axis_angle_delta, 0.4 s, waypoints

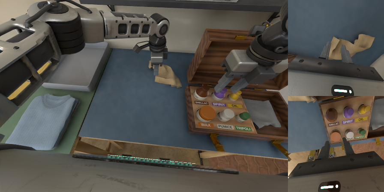R 335 -233 204, 0 0 -100, 4 -100 0, 41. L 522 -20 79, -1 -6 -100, 100 2 -1, 33. Base. Head 5 58. Camera 109 6 485, 53 5 -85, 9 -100 0

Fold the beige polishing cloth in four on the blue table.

right position: 0.0 0.0 0.0
left position: 1.1 -1.4 -5.7; rotation: -0.04 -0.04 -1.00 8.5; gripper: 3.6
base: 0.0 0.0 0.0
